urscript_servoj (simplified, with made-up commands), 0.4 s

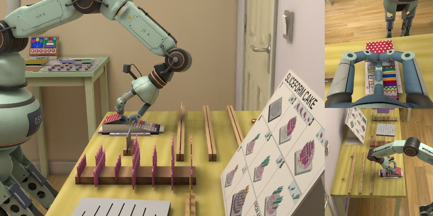R joints 19 55 65 -12 97 -70, 393 -208 59, -75 0 -66, 39 80 -45, 7, tips 0 -9 133, 8 4 133, -14 8 146. Torso joints 258. Base. Camera 602 -1570 463, -5 96 -27, 100 5 -2
servoj([0.3271, 0.9651, 1.1417, -0.2099, 1.6970, -1.2161])
rq_move(242)
set_thumb([0.000, -0.009, 0.133])
set_index([0.008, 0.004, 0.133])
set_middle([-0.014, 0.008, 0.146])
set_torso([0.258])
set_base([0.000, 0.000, 0.0000])

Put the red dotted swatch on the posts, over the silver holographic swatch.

servoj([0.3236, 0.9764, 1.1171, -0.2084, 1.7125, -1.2162])
rq_move(235)
set_middle([-0.019, 0.012, 0.148])
set_base([0.000, 0.000, -0.0003])
